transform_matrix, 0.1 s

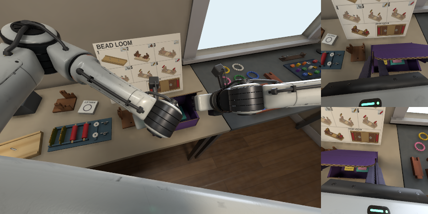R 483 -89 936, 55 24 -80, 33 -94 -5, 2. L 410 83 936, 56 23 -80, 45 -89 6, 20. Base. Head 8 55. Camera 142 11 1356, 57 8 -81, 15 -99 0
right matrix: 0.768 0.330 0.549 0.483 0.235 -0.943 0.238 -0.089 0.596 -0.053 -0.801 0.936; gripper: 0.002
left matrix: 0.694 0.455 0.558 0.410 0.395 -0.889 0.232 0.083 0.602 0.059 -0.796 0.936; gripper: 0.020
base: 0.000 0.000 0.000
head: 0.146 0.952

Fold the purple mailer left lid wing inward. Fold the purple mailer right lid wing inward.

right matrix: 0.768 0.329 0.549 0.483 0.233 -0.943 0.239 -0.089 0.596 -0.055 -0.801 0.936; gripper: 0.004
left matrix: 0.695 0.455 0.557 0.405 0.395 -0.889 0.232 0.082 0.601 0.059 -0.797 0.942
